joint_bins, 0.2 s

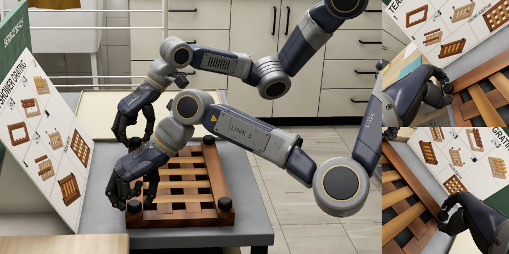R joints 27 39 -45 79 27 -70 0, 599 -150 931, -1 -1 -100, 94 33 -1, 36, tips 15 21 124, 24 72 125, 7 72 125, -10 40 65, -21 38 59. L joints 31 45 -62 82 19 -73 37, 600 152 935, 0 -1 -100, -100 -4 0, 36, tips 15 -22 124, 23 -72 125, 6 -73 126, -10 -40 65, -22 -40 57. Torso joints 657. Base. Camera 580 1158 1545, -8 -91 -41, -100 8 2

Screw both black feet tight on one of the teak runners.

133 145 130 100 195 123 30 96 128 128 128 128 128 128 128 128 128 128 128 128 128 129 129 96 130 142 114 88 86 208 95 128 128 128 128 128 128 128 128 128 128 128 128 128 128 128 128 128 128 128
